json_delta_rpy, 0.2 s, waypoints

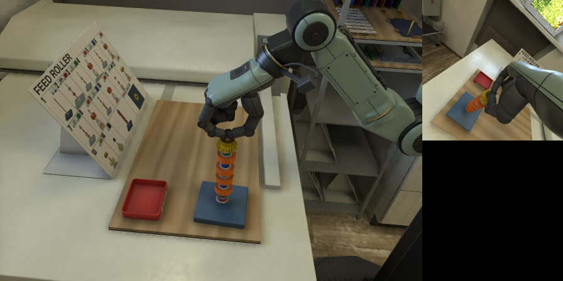R 581 -3 231, 0 0 -100, 100 -9 0, 2, tips 24 40 127, 25 69 130, 8 54 76, -14 52 67. Base. Camera 660 531 663, -7 -77 -64, -100 6 3

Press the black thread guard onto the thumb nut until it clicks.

{"arm": {"position": {"x": 0.3, "y": -0.4, "z": -3.1}, "rotation": {"roll": 0.0, "pitch": 0.1, "yaw": 0.0}, "grip": 0.00, "thumb": {"thumb_x": 1.0, "thumb_y": 8.0, "thumb_z": -2.0}, "index": {"index_x": 0.4, "index_y": -8.1, "index_z": -3.3}, "middle": {"middle_x": 0.0, "middle_y": 0.1, "middle_z": 0.0}, "ring": {"ring_x": 0.0, "ring_y": 0.1, "ring_z": 0.0}}}
